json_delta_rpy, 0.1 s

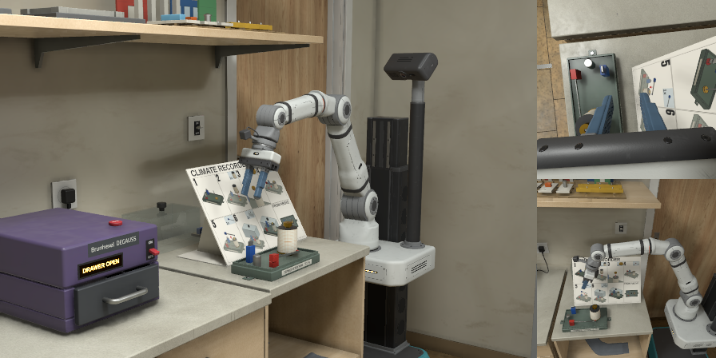R 716 16 206, 38 -3 -93, 0 -100 3, 36. Camera 2297 1236 555, -80 -58 -15, -59 81 0

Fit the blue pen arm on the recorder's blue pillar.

{"arm": {"position": {"x": -8.2, "y": -17.5, "z": 13.9}, "rotation": {"roll": -0.3, "pitch": -0.4, "yaw": -0.1}}}
